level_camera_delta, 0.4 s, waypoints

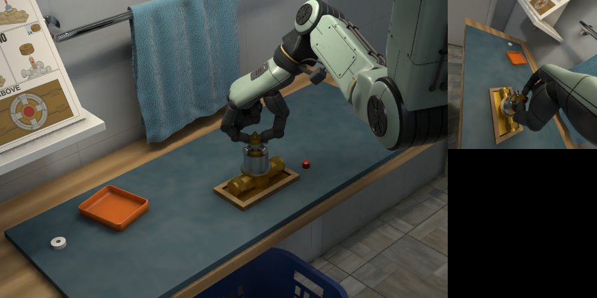R 21 694 1135, 0 100 0, -100 0 2, 9, tips 23 36 129, 24 74 131, 8 54 76, -13 52 67. Camera 814, -3 53 85, 100 6 0

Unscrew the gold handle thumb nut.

R498501498499432499491t502511496i502489495m500500500r500500500
